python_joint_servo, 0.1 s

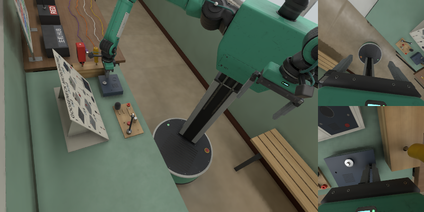R joints 47 93 -106 94 -93 30 38, 260 -664 55, 1 0 -100, -58 -81 -1, 8. L joints 108 28 -83 118 112 -96 92, 421 52 536, 0 0 -100, 0 -100 0, 110. Torso joints 784. Base. Camera 919 -108 866, -63 -16 -76, -51 83 25
right.servo_j([0.825, 1.627, -1.853, 1.648, -1.632, 0.531, 0.671])
right.gripper.move(0.008)
left.servo_j([1.884, 0.493, -1.441, 2.064, 1.947, -1.678, 1.609])
left.gripper.move(0.110)
torso.move(0.784)
base.move(0.000, 0.000, 0.000)

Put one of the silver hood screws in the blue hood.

right.servo_j([0.825, 1.627, -1.853, 1.649, -1.631, 0.531, 0.671])
right.gripper.move(0.021)
